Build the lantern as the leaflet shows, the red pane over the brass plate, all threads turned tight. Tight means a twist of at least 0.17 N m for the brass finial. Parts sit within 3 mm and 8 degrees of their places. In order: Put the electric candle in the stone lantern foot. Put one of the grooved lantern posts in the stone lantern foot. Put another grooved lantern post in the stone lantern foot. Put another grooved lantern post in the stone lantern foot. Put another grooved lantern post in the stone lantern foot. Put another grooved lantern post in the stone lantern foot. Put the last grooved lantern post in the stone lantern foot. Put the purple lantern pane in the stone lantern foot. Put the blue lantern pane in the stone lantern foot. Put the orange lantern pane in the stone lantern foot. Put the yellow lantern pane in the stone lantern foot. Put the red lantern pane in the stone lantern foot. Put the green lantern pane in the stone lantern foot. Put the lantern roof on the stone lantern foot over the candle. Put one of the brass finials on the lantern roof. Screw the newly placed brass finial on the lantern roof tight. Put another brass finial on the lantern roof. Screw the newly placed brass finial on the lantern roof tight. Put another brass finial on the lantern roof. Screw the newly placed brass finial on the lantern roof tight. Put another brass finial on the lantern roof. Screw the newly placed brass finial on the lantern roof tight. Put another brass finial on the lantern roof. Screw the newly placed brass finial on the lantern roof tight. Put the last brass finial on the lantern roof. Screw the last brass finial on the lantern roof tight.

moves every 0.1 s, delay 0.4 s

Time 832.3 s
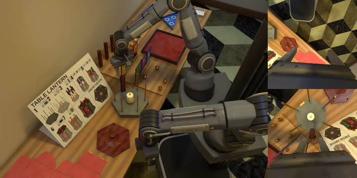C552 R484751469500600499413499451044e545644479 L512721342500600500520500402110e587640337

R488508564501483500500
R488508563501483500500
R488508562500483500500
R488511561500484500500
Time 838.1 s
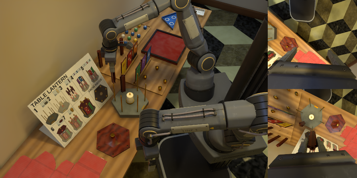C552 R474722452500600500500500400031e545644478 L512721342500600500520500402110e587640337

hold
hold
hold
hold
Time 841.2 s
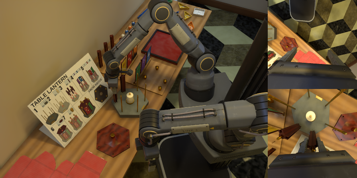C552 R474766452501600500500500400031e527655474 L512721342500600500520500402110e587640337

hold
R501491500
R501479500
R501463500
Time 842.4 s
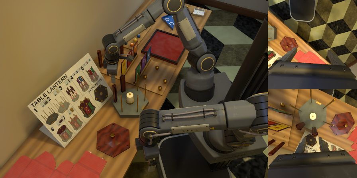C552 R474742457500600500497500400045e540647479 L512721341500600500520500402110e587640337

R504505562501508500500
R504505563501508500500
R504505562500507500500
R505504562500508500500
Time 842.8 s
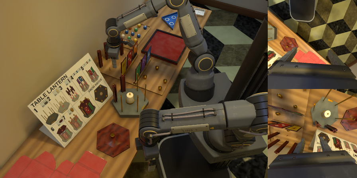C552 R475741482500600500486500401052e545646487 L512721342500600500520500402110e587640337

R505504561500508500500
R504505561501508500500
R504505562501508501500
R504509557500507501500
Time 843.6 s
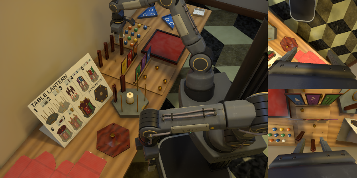C552 R478746536500600500463500407052e540655501 L512721342500600500520500402110e587640337

R501511501
R501505500
R501502499
R501501499
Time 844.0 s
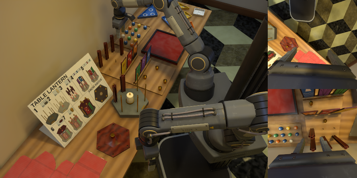C552 R479754553500600500457500410052e535664508 L512721342500600500520500402110e587640337

hold
hold
hold
R501507499500501500500
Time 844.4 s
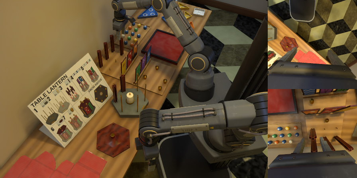C552 R479758553500600500457500410052e534665509 L512721342500600500520500402110e587640337

R500516499
R500523500
R501523500
R502521499
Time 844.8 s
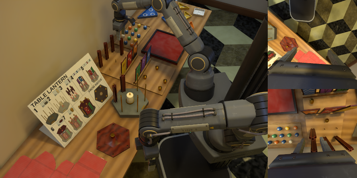C552 R479758553500600500457500410052e534665509 L512721342500600500520500402110e587640337

R501517499500500500460
R501510499500500500460
R501502500500500501460
hold
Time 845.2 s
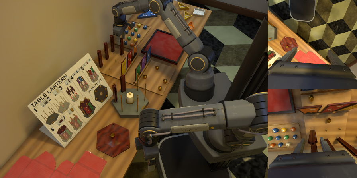C552 R479768553500600500456500410052e531669510 L512721342500600500520500402110e587640337

hold
R501499499500500500460
R501499499500500500490
R501499499500500500490
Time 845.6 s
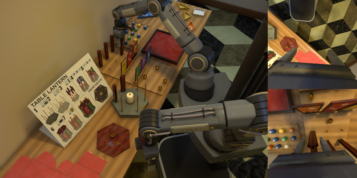C552 R479772553500600500456500410050e530672511 L512721342500600500520500402110e587640337

R501497499500500500490
R501485499
R501470499
R501453499
R501441500
R501436500
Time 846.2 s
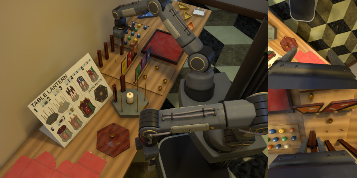C552 R479772553500600500456500410031e530671511 L512721342500600500520500402110e587640337

R502436498500501500500
R504439490500505500500
R507442481500510499500
R511452466500518499500
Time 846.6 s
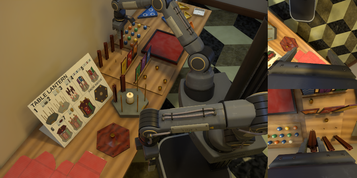C552 R478757553500600500456500410031e535664508 L512721342500600500520500402110e587640337

R515464453500526500500
R519480445499531500500
R520490440499533500500
R520496440500533500500
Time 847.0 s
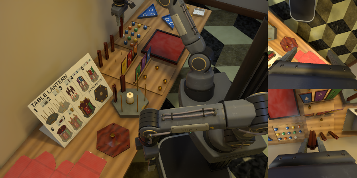C552 R480728549500600500450500414031e542655503 L512721342500600500520500402110e587640337

R519497439500534500500
R520498439499535500500
R520498440499535500500
R520498439499535500500
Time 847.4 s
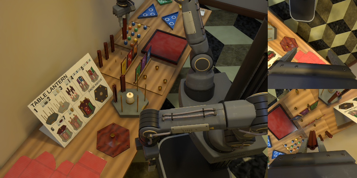C552 R487718527500600500418500443031e556643494 L512721342500600500520500402110e587640337

R519498439499534500500
R519498442499533500500
R518499445499532499500
R514506459499524499500
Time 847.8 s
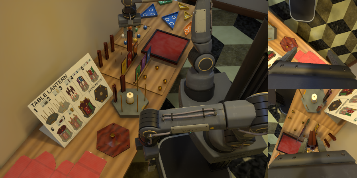C552 R494717504500600501401500484031e570639491 L512721342500600500520500402110e587640337

R508513476500514500500
R504514489500507500500
R502510496
R501507500
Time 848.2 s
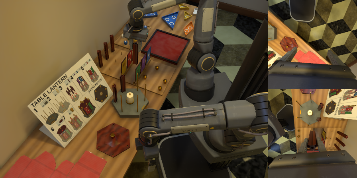C552 R502716476500600500408500538031e577638492 L512721342500600500520500402110e587640337

R501505501
R501504500
R501504500
R501503500
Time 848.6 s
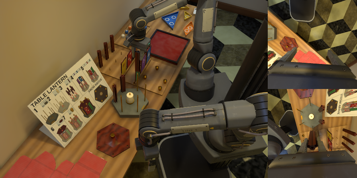C552 R504721469500600501414500550031e575638492 L512721342500600500520500402110e587640337

hold
hold
hold
R501504500500501500500
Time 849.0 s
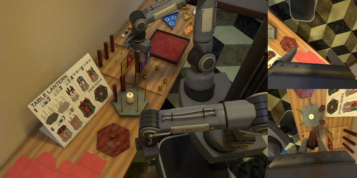C552 R504724469500600500414500550031e574638491 L512721342500600500520500402110e587640337

R501509500
R501510500500501500500
R501507500
R501504500
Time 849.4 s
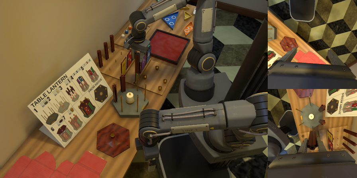C552 R504725469500600500414500550031e574638491 L512721342500600500520500402110e587640337

hold
hold
hold
hold
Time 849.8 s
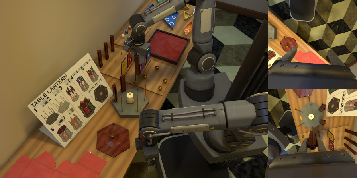C552 R504729469500600500414500551031e573638491 L512721342500600500520500402110e587640337

R501512500
R501526500
R501538500
R501544500
R501547500
R501546501
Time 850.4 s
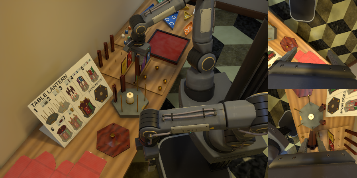C552 R504731469500600500414500551031e572638490 L512721342500600500520500402110e587640337

R501541500e469510495
R502535500
R502525500
R502515500
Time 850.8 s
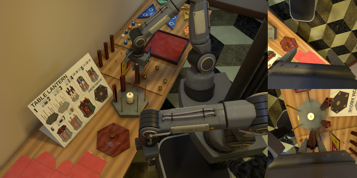C552 R504749469501600500414500552031e561640487 L512721342500600500520500402110e587640337

R501506500
hold
hold
hold
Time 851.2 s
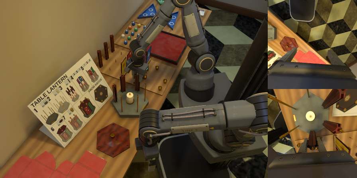C552 R504765469500600500414500551031e549643485 L512721342500600500520500402110e587640337

R501501500500500500513
hold
hold
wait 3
R501491500
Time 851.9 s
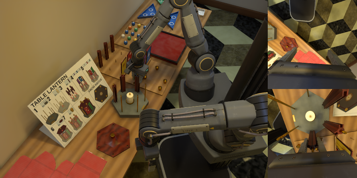C552 R504766469500600500414500552031e548644484 L512721342500600500520500402110e587640337

R501477500
R501461500
R500447501
R492448509500493500508
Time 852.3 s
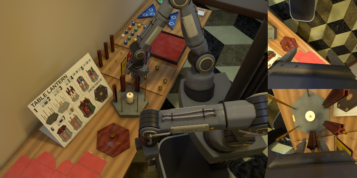C552 R504766469501600500414500552044e547644484 L512721342500600500520500402110e587640337

R477459522500480501500
R464478534501470501500
R456495542502465501500
R454504545502462501500
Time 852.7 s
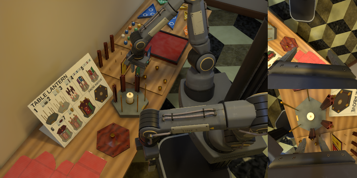C552 R504748470500600500414500551044e560640487 L512721342500600500520500402110e587640337

R454507545502462502500
R454507545503462503500
R453507545503462502500
R453507545504461502500
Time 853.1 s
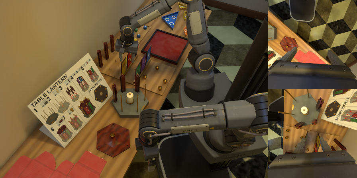C552 R490741482498600501401498515052e558641489 L512722342500600500520500402110e587640337

R453507545504461502500
R455510543504463502500e466538521
R458516540504466502500
R467521532503473501500
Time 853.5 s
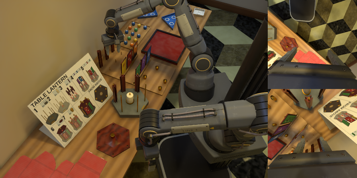C552 R467744504495600502412497453052e542649492 L512721342500600500520500402110e587640337

R482524518502484501500
R493521507502493501500
R498513502501498501500
R500506500
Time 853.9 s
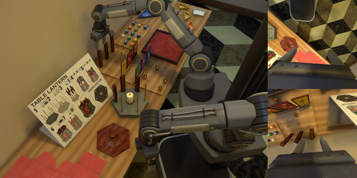C552 R450748520492600504443498418052e528665501 L512721342500600500520500402110e587640337

R501504500
hold
hold
hold
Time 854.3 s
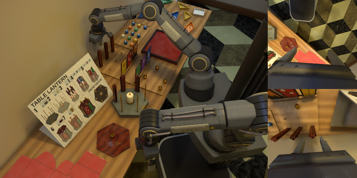C552 R445757525491600504456500410052e522674503 L512721342500600500520500402110e587640337

R501507499
R501517499
R502523499
R501523499
